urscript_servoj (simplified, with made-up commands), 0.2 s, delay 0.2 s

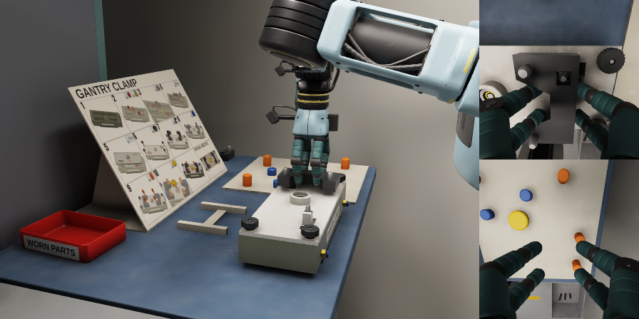R joints 101 77 -92 101 -86 98 -67, 447 -400 146, 0 1 -100, 3 -100 -1, 37, tips 18 -27 131, 19 27 131, -19 26 131, -19 -26 131. L joints 105 -1 -104 91 -74 77 -3, 377 -88 84, -1 2 -100, 0 -100 -2, 31, tips 18 23 130, 19 -24 131, -19 -25 131, -19 23 131. Torso joints 682. Base. Camera 200 834 370, 32 -91 -26, -94 -33 0
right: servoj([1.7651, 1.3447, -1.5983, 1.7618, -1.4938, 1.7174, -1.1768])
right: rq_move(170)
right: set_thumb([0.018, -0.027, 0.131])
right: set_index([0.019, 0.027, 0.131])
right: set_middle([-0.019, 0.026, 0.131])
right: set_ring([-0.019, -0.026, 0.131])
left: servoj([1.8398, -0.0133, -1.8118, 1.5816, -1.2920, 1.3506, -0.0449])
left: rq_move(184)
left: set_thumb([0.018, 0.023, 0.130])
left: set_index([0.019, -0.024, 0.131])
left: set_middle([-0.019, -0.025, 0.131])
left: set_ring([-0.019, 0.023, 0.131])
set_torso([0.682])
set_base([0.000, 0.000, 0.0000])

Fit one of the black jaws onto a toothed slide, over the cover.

right: rq_move(171)
right: set_thumb([0.018, -0.026, 0.131])
left: servoj([1.8228, -0.0201, -1.8274, 1.5794, -1.3079, 1.3336, -0.0413])
left: rq_move(217)
left: set_thumb([0.018, -0.008, 0.116])
left: set_index([0.019, 0.022, 0.102])
left: set_middle([-0.019, 0.021, 0.102])
left: set_ring([-0.019, -0.022, 0.102])
